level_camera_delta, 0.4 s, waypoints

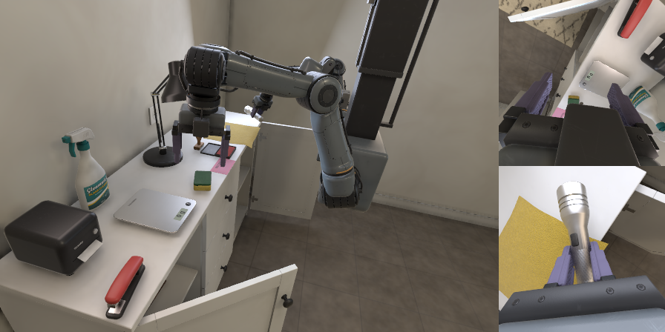R 86 553 1506, -29 88 37, 88 9 47, 29. L -84 331 580, -4 100 4, -100 -4 -7, 94. Base. Camera 1439, 5 51 86, 100 -9 0

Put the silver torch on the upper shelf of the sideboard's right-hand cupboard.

R498500499500500499471 L499499500500500500500 B456490466
